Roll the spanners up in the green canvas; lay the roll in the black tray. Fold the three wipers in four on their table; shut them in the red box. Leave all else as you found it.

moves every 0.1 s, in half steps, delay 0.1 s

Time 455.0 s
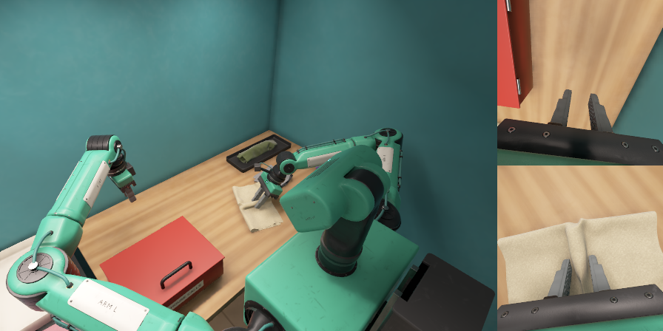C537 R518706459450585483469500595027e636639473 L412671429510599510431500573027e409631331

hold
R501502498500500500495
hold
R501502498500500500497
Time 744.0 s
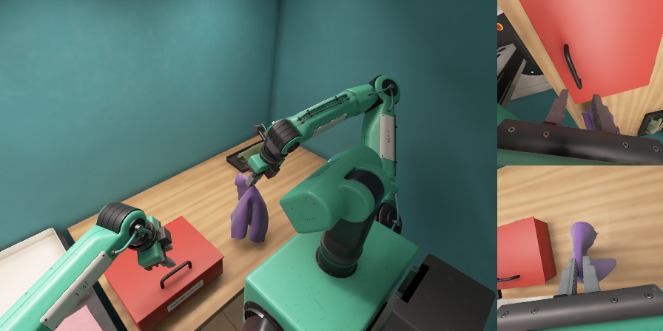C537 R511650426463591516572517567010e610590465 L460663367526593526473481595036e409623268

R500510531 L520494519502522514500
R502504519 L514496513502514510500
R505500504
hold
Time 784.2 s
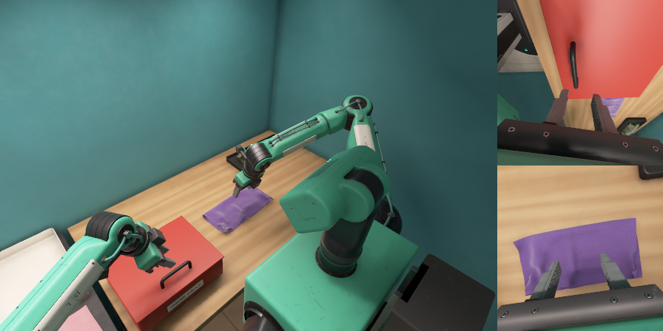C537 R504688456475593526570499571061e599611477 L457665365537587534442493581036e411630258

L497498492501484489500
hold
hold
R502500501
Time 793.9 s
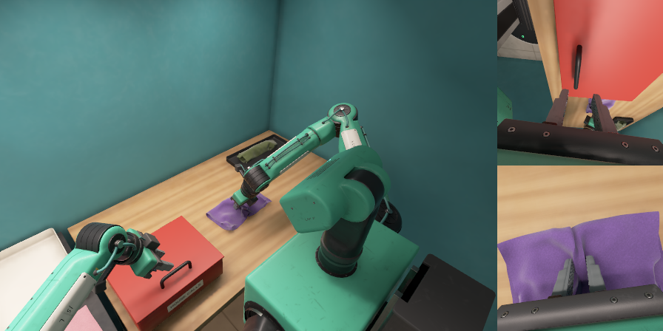C537 R501707457471591529571500571020e593620480 L456665364538585537436496576036e412632254

hold
R503500499500500500494
hold
R502502501500500500497
hold
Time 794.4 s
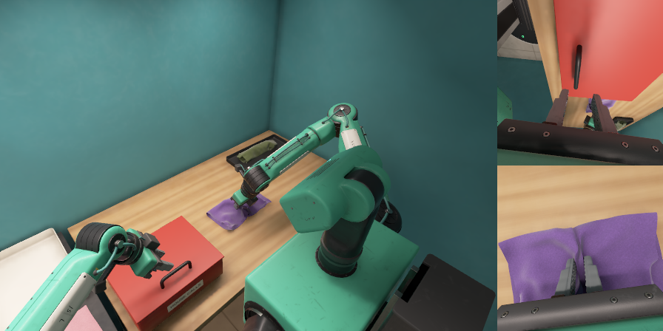C537 R501707457471591529571500571011e593620480 L456665364538585537436496576036e412632254

R503500499500500500497
hold
R501500498500500500497
hold
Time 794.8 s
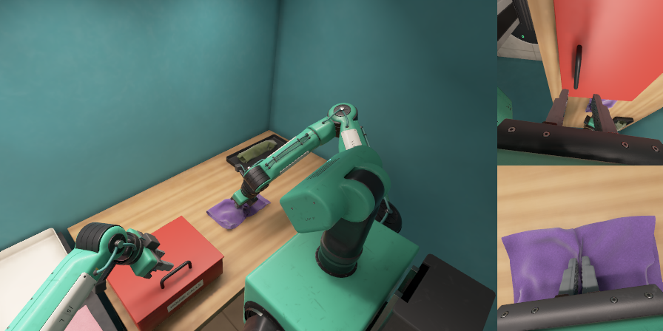C537 R501707457471591529571500571004e593620480 L456665364538585537436496576036e412632254

R502500501500500500504
hold
R503500499500500500497
hold
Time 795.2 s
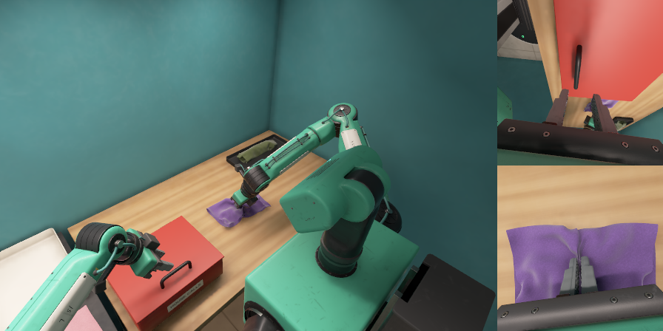C537 R501707457471591529571500571005e593620480 L456665364538585537436496576036e412632254

R501502498
hold
hold
R502502501500500500504
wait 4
R503494499
R502484501
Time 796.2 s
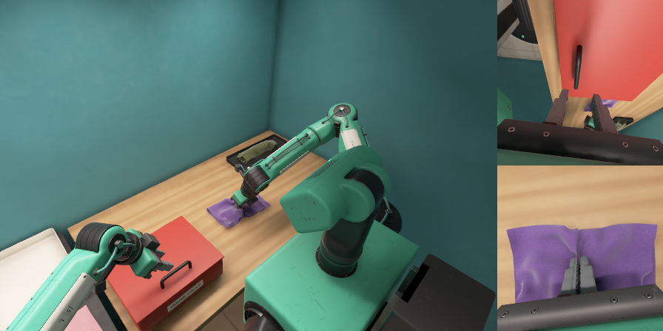C537 R501707457471591529571499571003e593620480 L456665364538585537436496576036e412632254

R500472500
R500464500
R500464500e505478494
R500468500
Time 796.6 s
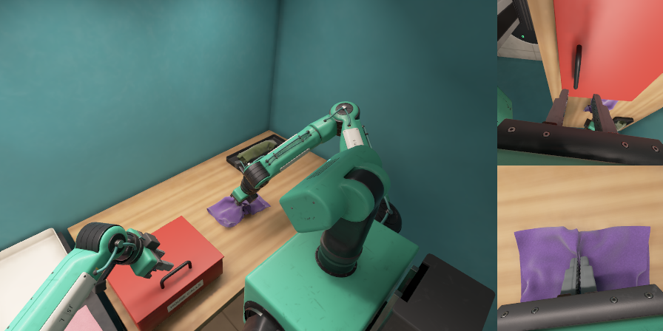C537 R501701457471591529571499571003e594616479 L456665364538585537436496576036e413632254

R500478500
R502484501
R502490501
hold
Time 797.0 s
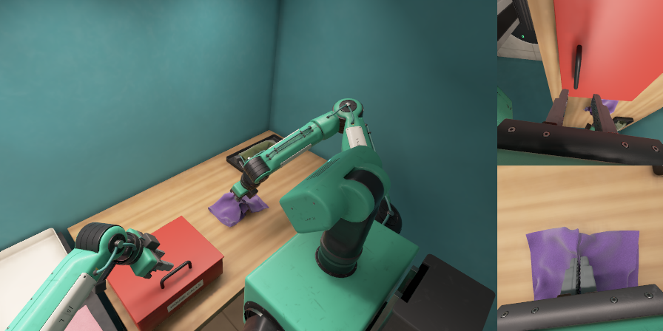C537 R501697457471591529571500571003e595614478 L456665364538585537436496576036e412632254

hold
hold
R503488499
R504474497
R502460496498502499500
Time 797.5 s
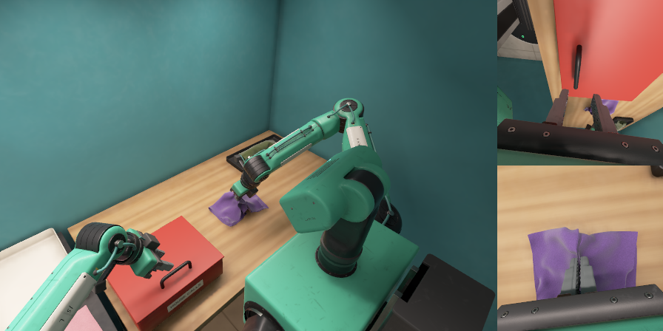C537 R501695457471591529571500571003e596613478 L456665364538585537436496576036e412632254

R500450496
R498448495e504474491
R498450495e503472490
R497450492499502502500e503476490
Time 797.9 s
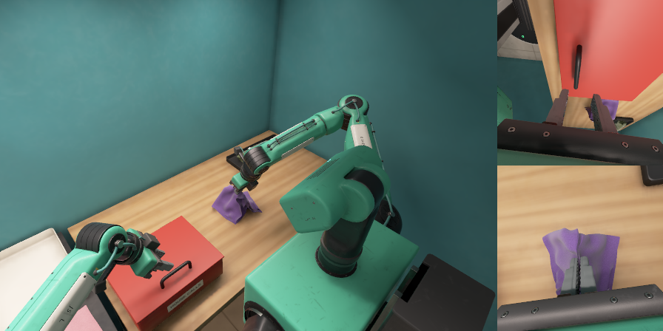C537 R500685456472591529571500570003e598608476 L456665364538585537436496576036e412632254

R495454488
R490454484499502502500
R486456480498502504500
R485460477
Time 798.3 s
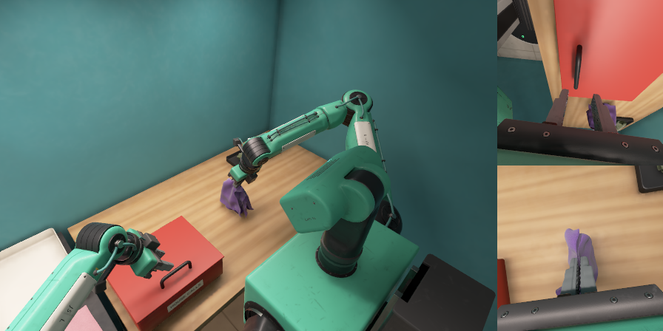C537 R499676454471591529572501569003e597605474 L456665364538585537436496576036e412632254

R486468475499500502500
R490478479497500501500
R493484488
R496490494
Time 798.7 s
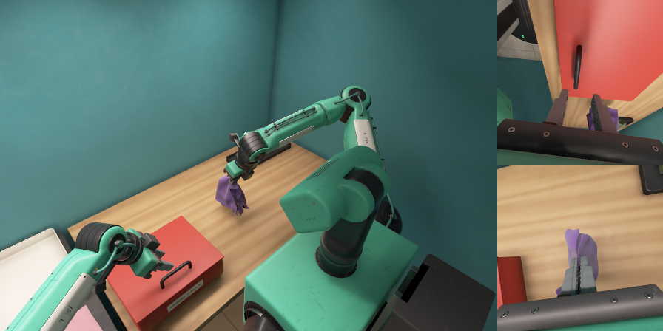C537 R495670449470591528572503569003e594601473 L456665364538585537436496576036e412632254

hold
R503498499
hold
hold
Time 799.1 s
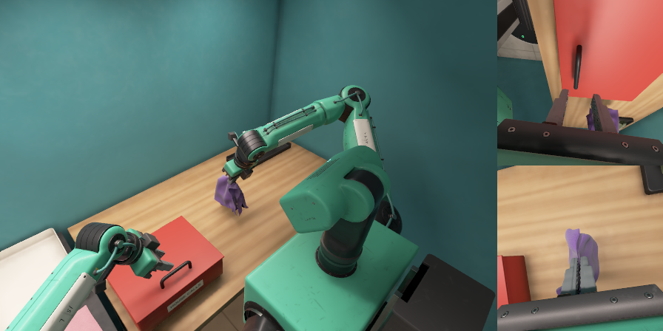C537 R495669449470591527572503569003e593601473 L456665364538585537436496576036e412632254

hold
hold
hold
hold
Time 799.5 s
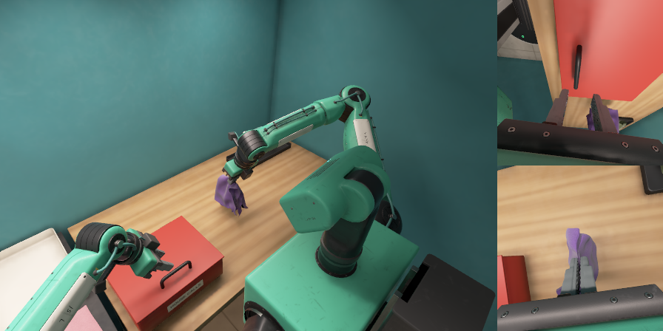C537 R495669449470591527572503569003e593601473 L456665364538585537436496576036e413632254

hold
hold
hold
hold
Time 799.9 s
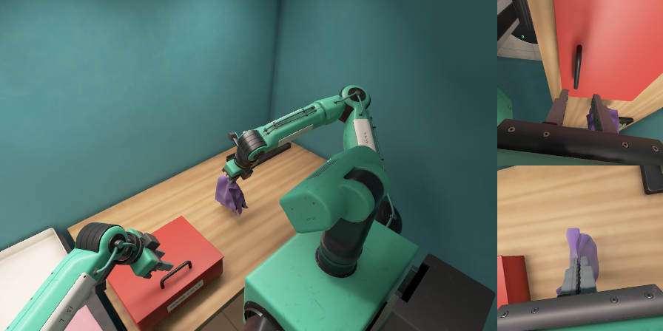C537 R495669449470591527572503569003e593601473 L456665364538585537436496576036e412632254

hold
hold
hold
hold
R507504504498500504500e511502501
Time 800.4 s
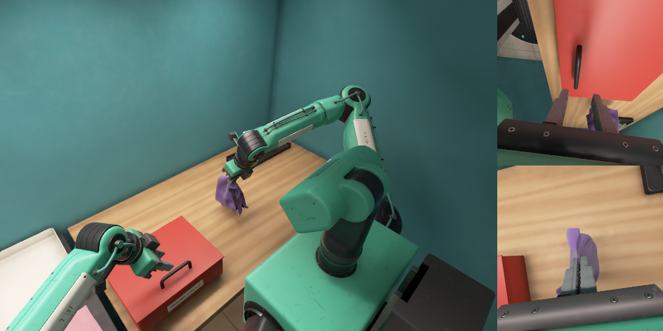C537 R495669449470591527572503569003e593601473 L456665364538585537436496576036e412632254

R515512510496500505500
R522520518493500505500
R527526522490500506500
R531530524489500508500
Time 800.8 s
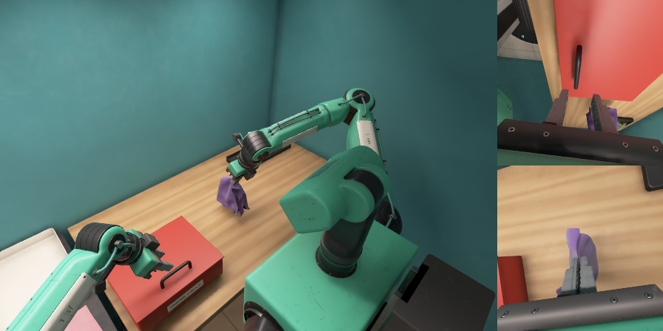C537 R499673452467591523572509569003e601606475 L456665364538585537436496576036e413632254

R532530525489500508500
R531528524491500509500
R531528524489500508500
R530526526489500508500
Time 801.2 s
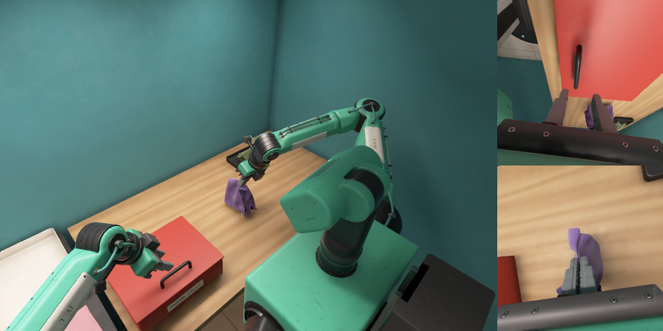C537 R505679457461591516571519568003e614615476 L456665364538585537436496576036e413632254

R530526526489500508500e555536498
R530526526491500509500e552532494
R530526526492500507500
R531526524492500507500
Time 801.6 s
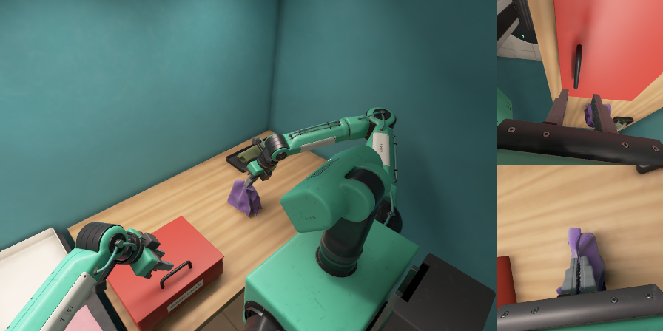C537 R511685463455589510570528566003e625623475 L456665364538585537436496576036e413632254

R530528526492500507500
R530526526495500506500
R531528527495500506500
R532526525495500506500
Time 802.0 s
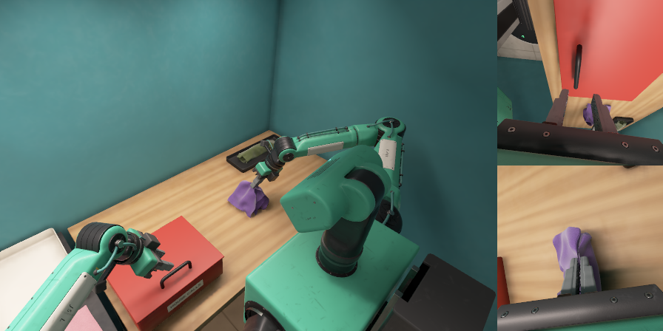C537 R517691469451587505568535564003e636630472 L456665364538585537436496576036e412632254

R531526524494500508500
R530526526494500508500
R530528526493500505500
R531526524493500505500
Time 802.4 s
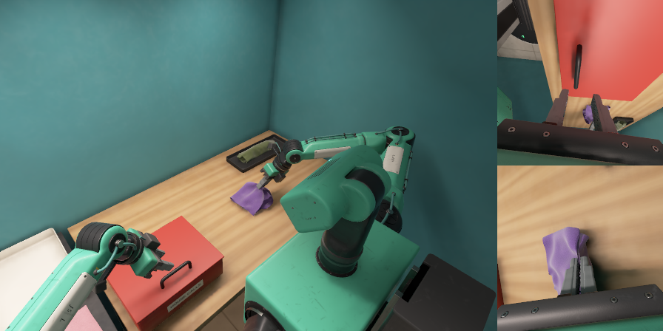C537 R523697474446584501566541563003e644636468 L456665364538585537436496576036e412632254

R531524524495500506500
R529520523496502505500
R524518519496500503500
R519514516
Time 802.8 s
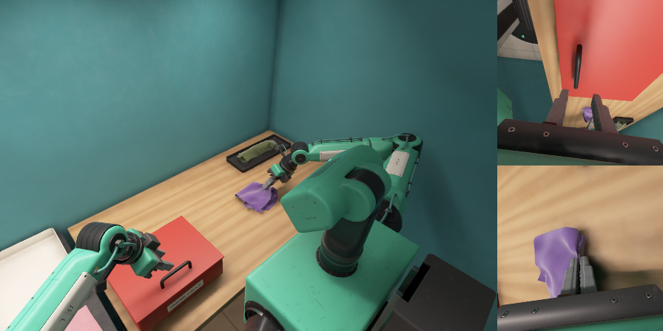C537 R529702479443582498565546561003e650640465 L456665364538585537436496576036e412632254

R513508511499500502500
R507504504
hold
hold
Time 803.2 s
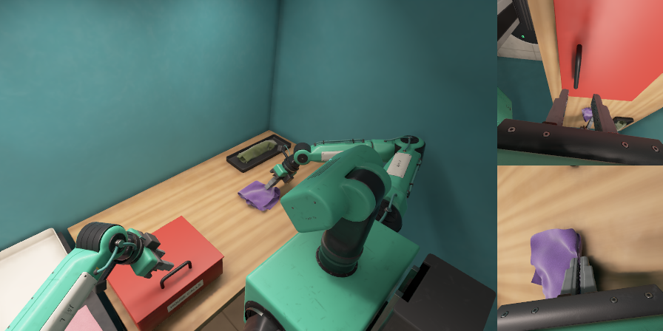C537 R531704481443582498564547561003e652641464 L456665364538585537436496576036e412632254

hold
hold
hold
R499496497
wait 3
R503500499500500500510
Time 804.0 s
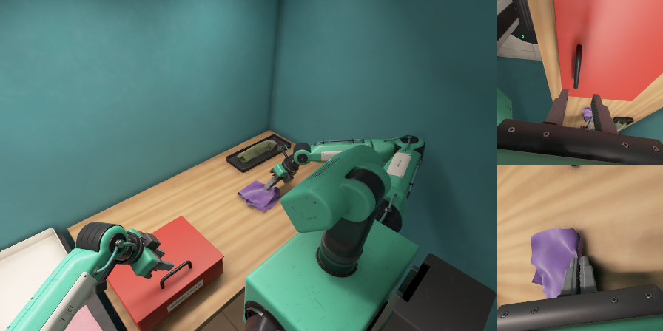C537 R531704481443582498564547561003e651641464 L456665364538585537436496576036e412632254

R504500500500500500519
R505500503
R505498503
R513488504504500497500
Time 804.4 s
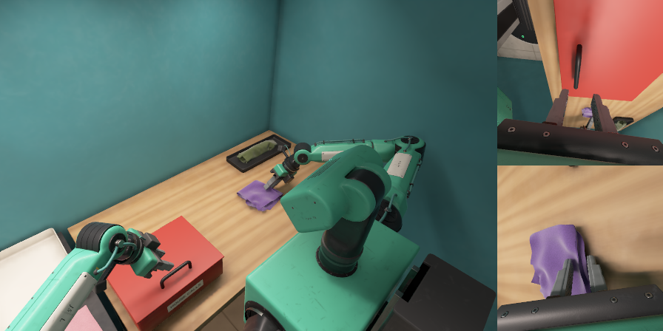C537 R531704481443582498564547561022e652641464 L456665364538585537436496576036e412632254

R522476506505500494504
R523464507509500491500
R521458508513500486508
R516458508515500483500
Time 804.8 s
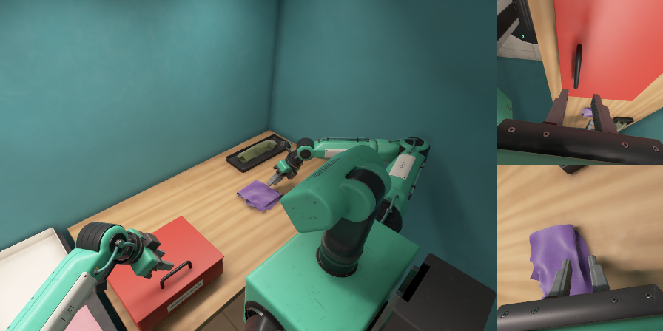C537 R536698483448586503567538564034e654641462 L457665364538585537436496576036e412632254

R510464507513500482507
R505470504513500482500e478474514
R501472503513500482507 Le501494503
R497472501515500483500
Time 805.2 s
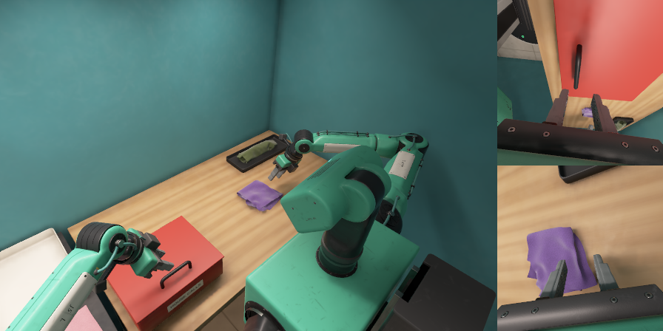C537 R537691485460591512571522567048e651636464 L456665364538585537436496576036e413631254

R494476495514500485505
R488480492512500484500
R487484491512500486503
R487488491509500491500
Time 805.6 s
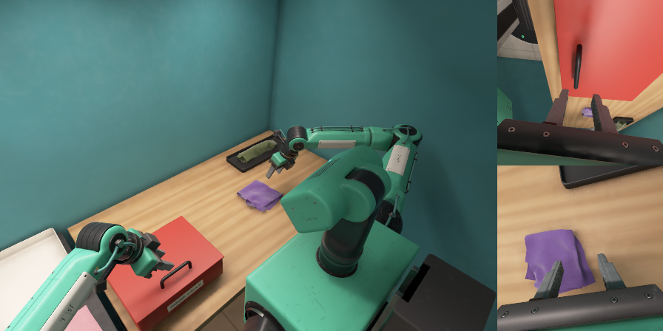C537 R535687484471594521573507568056e643631468 L456665364538585537436496576036e413631254

R492492494505500494500
R497494496
hold
hold
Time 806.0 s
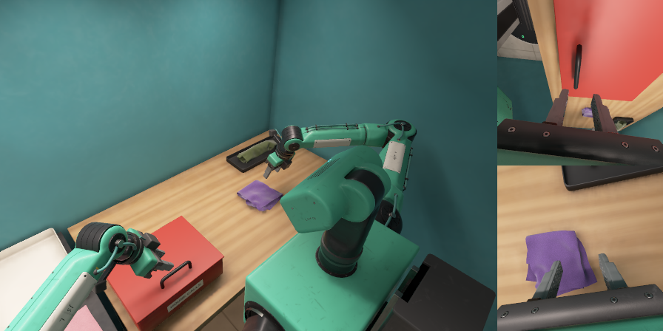C537 R534686483474594523573503568056e641629469 L456665364538585537436496576036e413631254

hold
R497508496
R495518493502498501500
R493528492501496503500
R491536491
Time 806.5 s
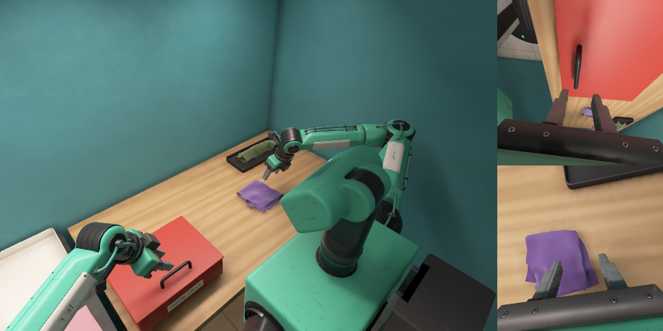C537 R532690482473593523572504569056e640629470 L456665364538585537436496576036e413631254

R493540492501498503500
R495540493503496504500
R497540496
R499540497501498503500
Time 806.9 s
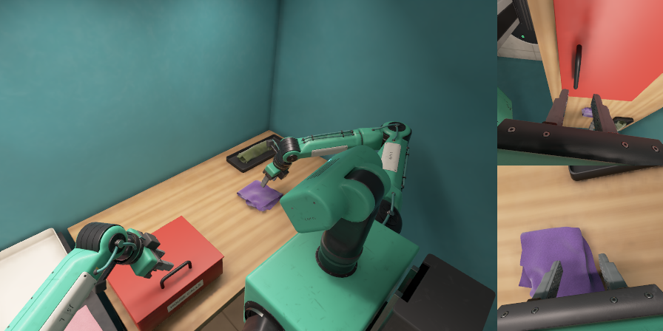C537 R531699481471593523570504571056e638632471 L456665364538585537436496576036e413631254

R501536498
R501532498
R501522498
R501516498500500500493
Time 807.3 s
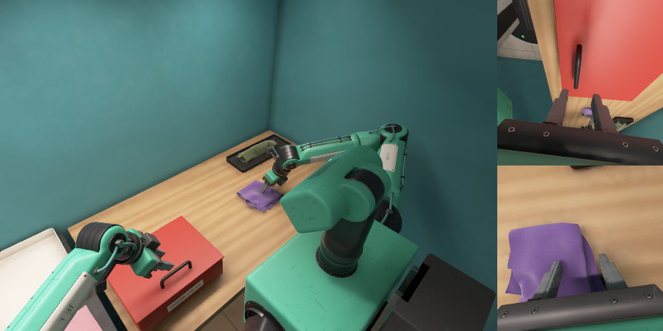C537 R531705481470593523570505571056e638634472 L456665364538585537436496576036e413631254

R499508497
R498500495500500500494
R496498494
R496500494500500500494
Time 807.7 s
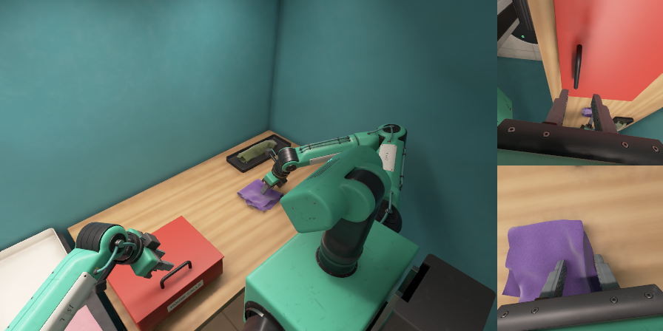C537 R530707480470593523570505571043e637634472 L456665364538585537436496576036e413631254

R496500494
R496498494500500500494
R496498494
R496500494500500500494
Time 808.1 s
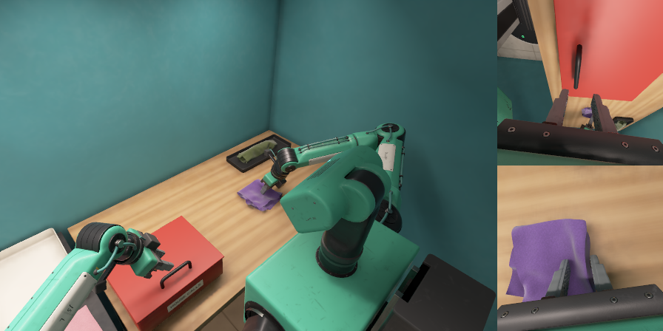C537 R529707479470593523570505571031e635634473 L456665364538585537436496576036e413631254

R496500494
R496500494500500500494
R496498494
R496500494500500500494
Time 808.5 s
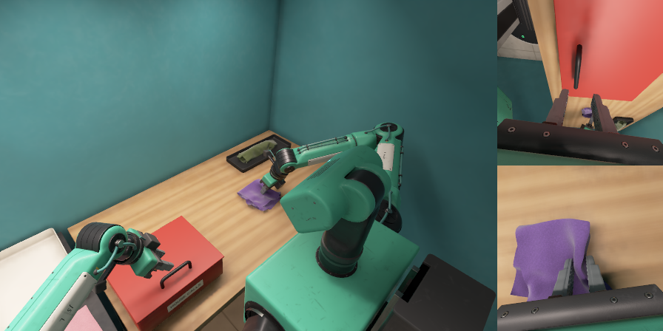C537 R528707478470593523570505571019e634634473 L456665364538585537436496576036e413631254

R496500494e489492504
R496500494500500500497
hold
hold
